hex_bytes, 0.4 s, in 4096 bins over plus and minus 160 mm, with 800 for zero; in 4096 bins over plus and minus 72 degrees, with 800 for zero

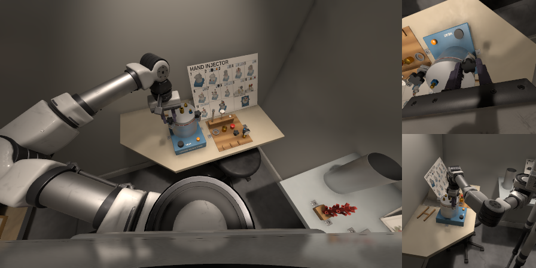R -134 432 380, 0 100 -1, -96 0 -27, 30. Base. Head -1 55. Camera 620, 0 82 57, 100 0 0

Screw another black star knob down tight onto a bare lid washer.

7F2806802807806C37FFF800800800800800
